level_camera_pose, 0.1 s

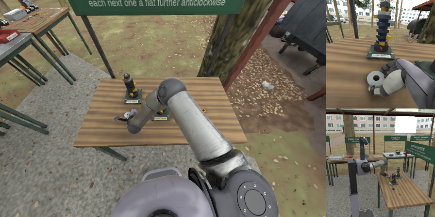R -227 617 356, -64 73 25, 36 0 93, 27, tips 13 12 104, 13 66 105, 5 37 60, -8 34 53. Base. Head -11 57. Camera 628, 0 83 55, 100 0 0
R443654339436573525536500593027t500500500i500500500m500500500r500500500 B500500500 E500500

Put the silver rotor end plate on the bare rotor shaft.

R443653339436573525536500593011t500510499i501490499m500500497r500500499
